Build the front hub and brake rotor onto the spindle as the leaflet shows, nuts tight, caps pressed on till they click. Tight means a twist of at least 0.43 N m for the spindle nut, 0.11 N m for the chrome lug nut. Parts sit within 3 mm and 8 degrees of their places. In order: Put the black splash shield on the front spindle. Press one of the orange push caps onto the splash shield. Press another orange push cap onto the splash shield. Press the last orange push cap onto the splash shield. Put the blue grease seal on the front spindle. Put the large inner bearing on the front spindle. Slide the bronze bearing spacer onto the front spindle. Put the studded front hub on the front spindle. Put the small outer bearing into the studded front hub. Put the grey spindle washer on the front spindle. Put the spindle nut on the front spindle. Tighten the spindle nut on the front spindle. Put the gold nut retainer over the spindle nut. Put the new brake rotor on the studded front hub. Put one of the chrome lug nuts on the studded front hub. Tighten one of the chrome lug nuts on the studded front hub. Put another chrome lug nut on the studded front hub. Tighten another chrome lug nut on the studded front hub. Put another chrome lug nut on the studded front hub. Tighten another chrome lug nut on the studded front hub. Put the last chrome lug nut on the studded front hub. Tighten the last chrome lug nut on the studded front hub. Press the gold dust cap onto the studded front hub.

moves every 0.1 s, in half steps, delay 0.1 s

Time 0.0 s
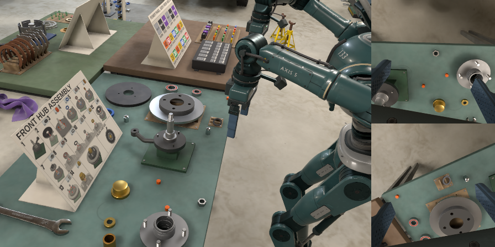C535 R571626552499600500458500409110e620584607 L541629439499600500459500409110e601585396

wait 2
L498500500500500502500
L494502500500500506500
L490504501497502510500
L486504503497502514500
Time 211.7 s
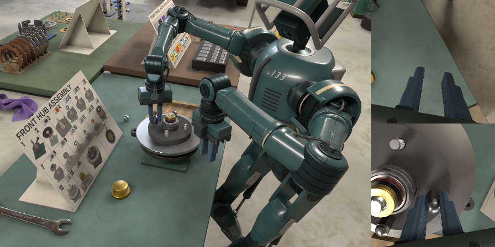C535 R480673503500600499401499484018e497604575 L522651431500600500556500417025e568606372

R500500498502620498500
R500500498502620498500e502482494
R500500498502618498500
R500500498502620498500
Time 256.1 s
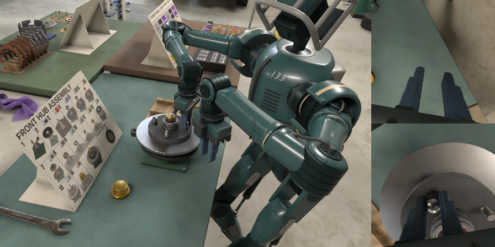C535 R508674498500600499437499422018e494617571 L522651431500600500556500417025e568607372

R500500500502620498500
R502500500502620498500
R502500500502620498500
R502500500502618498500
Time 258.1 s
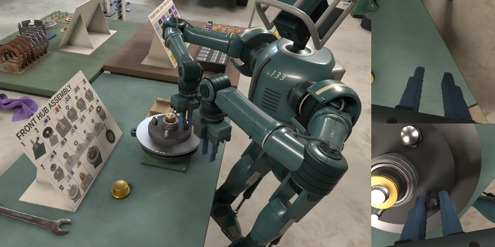C535 R508674498499600500585501552018e494613571 L522652431500600500556500417025e568606372

hold
hold
R500498500500492500500
R500488500500452500500
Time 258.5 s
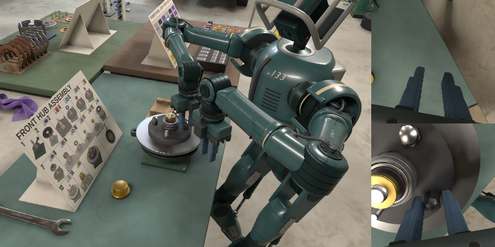C535 R508674498500600500585500552026e494613571 L522651431500600500556500417025e568606372

R500478500498410500500
R498476500498390500500
R498482500500386500500
R500490500500386500500
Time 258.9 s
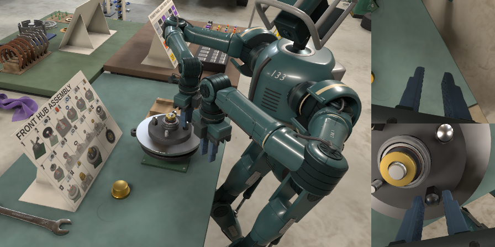C535 R508670498500600499547501588026e494613571 L522651431500600500556500417025e568606372

R502496500500384500500e500498500
R500500500500386500500
R500500500498388500500
R500500500498386500500
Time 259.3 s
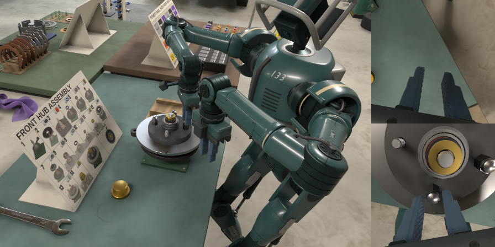C535 R508669498500600500465500594026e494613571 L522652431500600500556500417025e568607372

R500500500498386500500
R500500500500386500500e498504498
R500502500500386500500
R500502500500386500500
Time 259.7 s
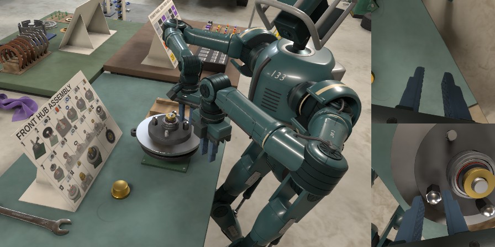C535 R508669498500600500407500537026e494615571 L522651431500600500556500417025e568606372

R500502500498386500500
R498498500498386500500
R500500500498386500500e502498500
R500506500500386500500
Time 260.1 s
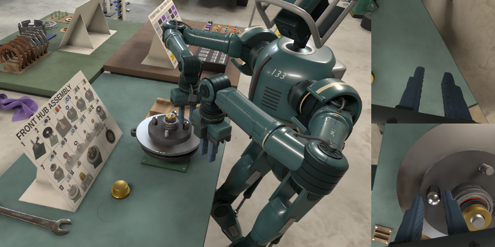C535 R508669498500600500410500456026e494617571 L522652431500600500556500417025e568606372

R500512500500386500500
R500520500498386500500
R500526500498394500500
R500516500500432500500
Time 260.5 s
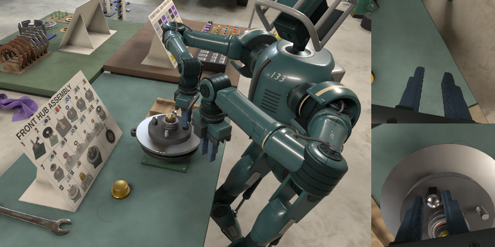C535 R508673498500600499483500402026e494620571 L522651431500600500556500417025e568607372

R500506500500476500474
R500500500500496500500
R500500500
hold
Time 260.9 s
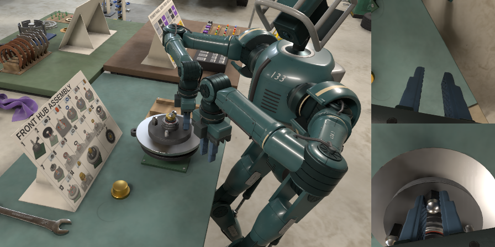C535 R508674498500600500503500400018e494620571 L522652431500600500556500417025e568607372

hold
hold
R500500500500544500500
R500500500502588500500
R500500500502608500500
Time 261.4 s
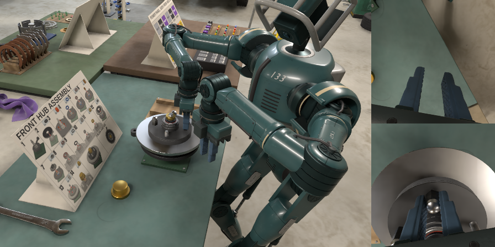C535 R508674498500600500481500402018e494620571 L522652431500600500556500417025e568607372

R500500500502608500500
R500500502502606500500e500494502
R500500502502608500500
R500500502502608498500
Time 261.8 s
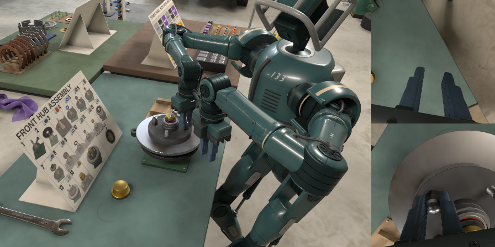C535 R508674498500600499412499452018e494620571 L522651430500600500556500417025e568607372

R502500502502608498500
R502500502502606498500e500492498
R502500502502606498500
R502500502502608498500
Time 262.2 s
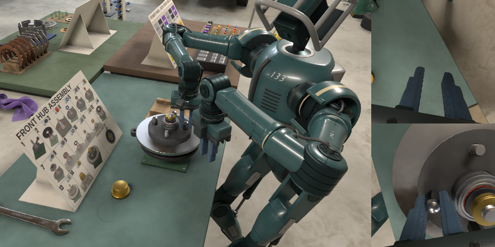C535 R508674497499600499404500529018e494619572 L522652430500600500556500417025e568607372

R502500502502606498500
R502500502502608498500
R502500502502602496500e500494500
R504500502502576496500
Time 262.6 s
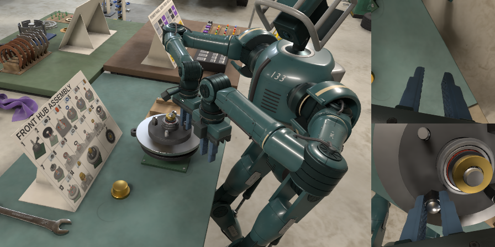C535 R508674498499600499444500583018e494619571 L522652431500600500556500417025e568607372

R504500502502544498500
R504500502500528498500
R504500502500522498500
R504500502500514498500
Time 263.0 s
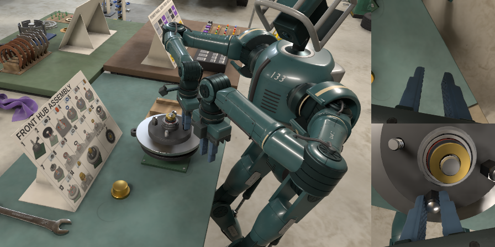C535 R508674498499600499473500596018e494619571 L522652430500600500556500417025e568607372

hold
hold
R502500502502504498510
R502500502502504498507
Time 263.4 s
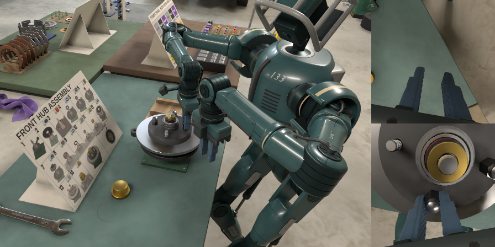C535 R508674498500600500476500597024e494619571 L522652431500600500556500417025e568607372

hold
hold
hold
R500500498
hold
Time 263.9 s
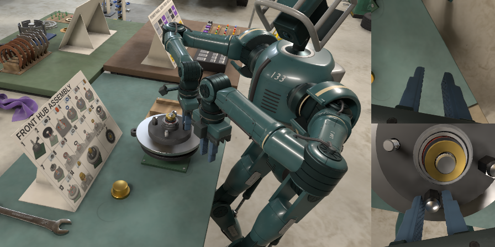C535 R508674498500600500478500597025e494619571 L522652431500600500556500417025e568607372

hold
hold
R498478504
R495456510500500500512
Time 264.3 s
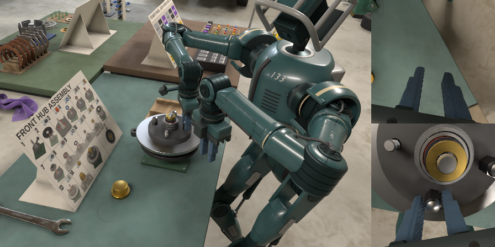C535 R508674498500600500478500597025e494618571 L522652431500600500556500417025e568607372

R484446527498504504500
R472452550498506506500
R456464577499508510500
R446478596499510512500
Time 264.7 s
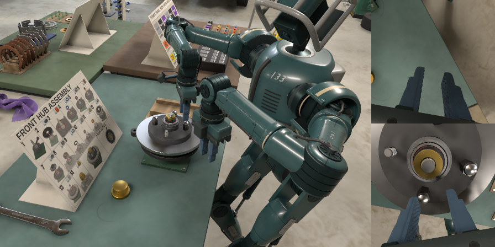C535 R503663505497600499481501598037e498614583 L522652430500600500556500417025e568607372

R440484604499510514500
R436486603499510514500
R430486599499510514500e568502580
R422490594499512516500
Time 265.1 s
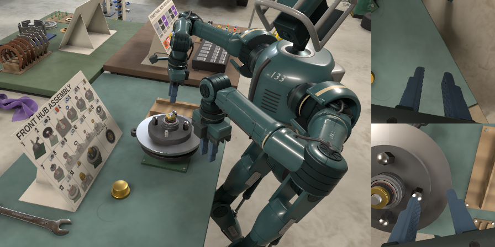C535 R492660525488599498487501599037e509615599 L522651431500600500556500417025e568607372

R413492584499512516500
R404496577501512514500
R396498570501510514500
R393500566501510516500
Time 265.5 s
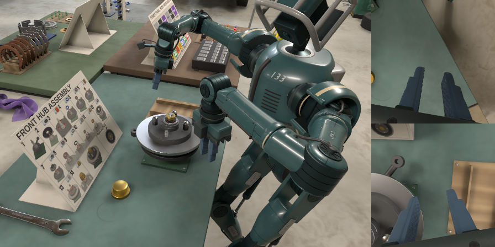C535 R474658543477597498495501600037e520617610 L522651431500600500556500417025e568607372

R391504562501512516500
R389508556501512516500
R390522546501510516500
R389534537501510516500
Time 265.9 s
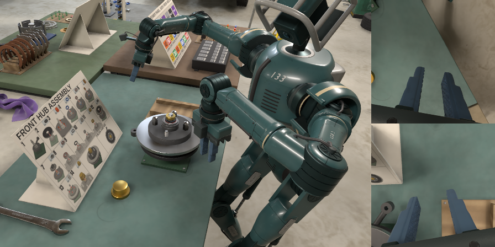C535 R448659559466594501505500600037e519619610 L522651431500600500556500417025e568607372

R392550524501512516500e466506469
R393564512503512516500
R396570502503510516500
R398574498503510516500
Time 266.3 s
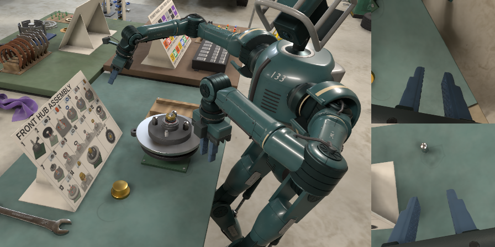C535 R426670564456590506513500599037e510622601 L522651431500600500556500417025e568607372

R400576498501510516500
R402576496501510516500
R416572495503510514500
R434568495503508512500
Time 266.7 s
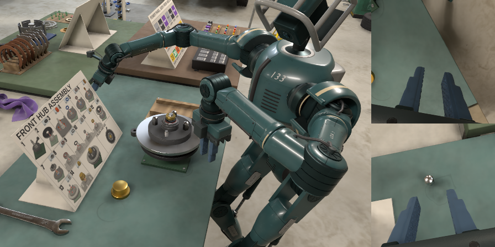C535 R405685565448585511520500598037e500629587 L522652431500600500556500417025e568607372

R460560495501504508500
R482550495
R494528494
R498510494
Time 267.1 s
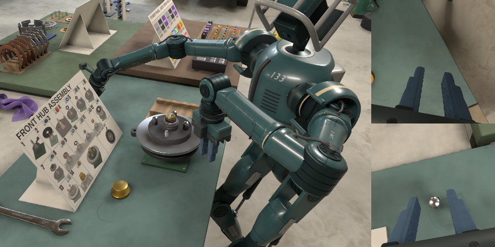C535 R398696565445582513523500597037e498634580 L522652431500600500556500417025e568607372

hold
hold
hold
hold
hold
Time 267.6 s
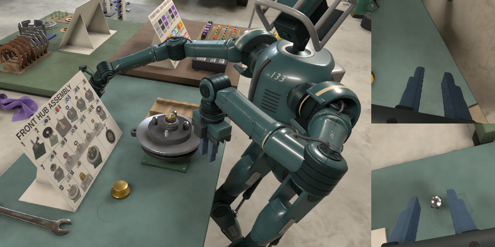C535 R397697564445582513523500597037e497635579 L522652431500600500556500417025e568607372

R500500498
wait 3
R498516502e499500488 Le500490498
R498532504
R498540504
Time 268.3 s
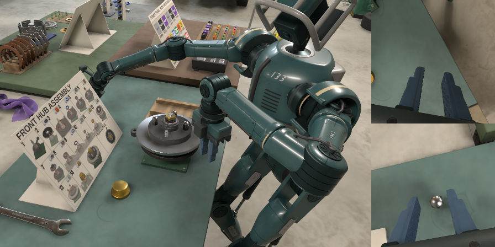C535 R397698564445582513523500597037e497635578 L522651431500600500556500417025e568606372

R500538502
R500520500
R500508500
hold
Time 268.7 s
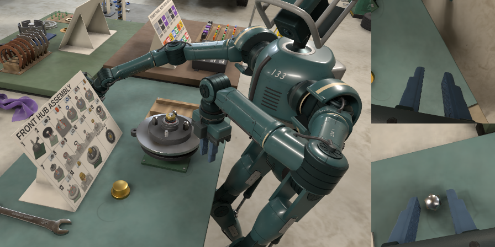C535 R397705565445582513523500597037e497638575 L522652431500600500556500417025e568606372

R500500500500500500463
hold
hold
hold
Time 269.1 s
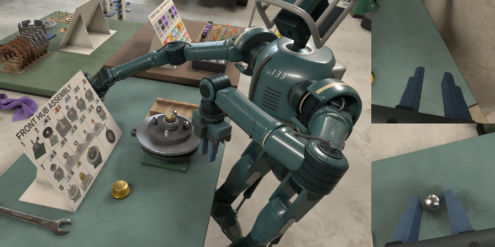C535 R397706565444582513523500597027e497638575 L522652431500600500556500417025e568606372

hold
hold
hold
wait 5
R500478502 L500498494502478498500
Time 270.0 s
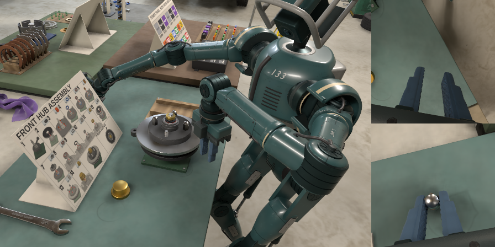C535 R397705565444582513523500597018e497638575 L522652431500600500556500417025e568606372

R500454502 L503496488504452494500
R500434500 L503492482507430492500
R500422500 L502492478509414493500
R498404500500498500500 L502490476510406495500
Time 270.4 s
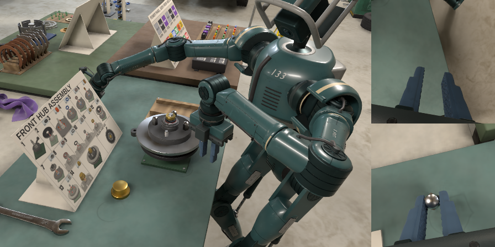C535 R397695565444582513523500597018e498632580 L522650428503600505583500445025e572606370

R500390498500496500500 L502490476512404497500e543500483
R511390489500496500500 L500490476512406499500e547498484
R526396478500496500500 L498490476512406501500e549502484
R551420460500496500500 L496490476512404503500e549504486
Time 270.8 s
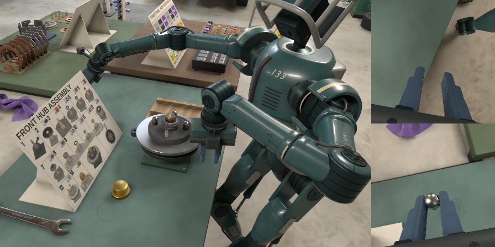C535 R399673563444582512520500598018e499622586 L522648423498599515599500512025e581607367

R573446443500496500500 L496490474512404505500e551502488
R585474432500496500500 L496490472509406509500
R590490429500496498500 L494490469507406511500
R592498427500496498500 L494490469507406511500
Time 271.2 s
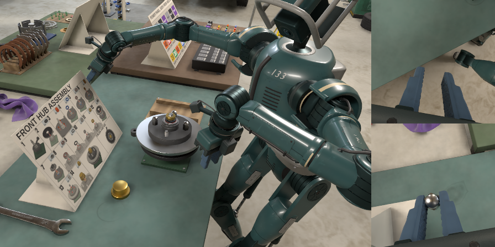C535 R414662551443581510517500598018e504619593 L521646417481597517568500573025e592608364

R592500425498496498500e507494511 L494490469505408510500
R592500427498496498500e502492502 L498492474503422510500
R592500429500496498500e495494492 L500494480501444508500
R594500425500496500500e491498487 L499498488500468504500
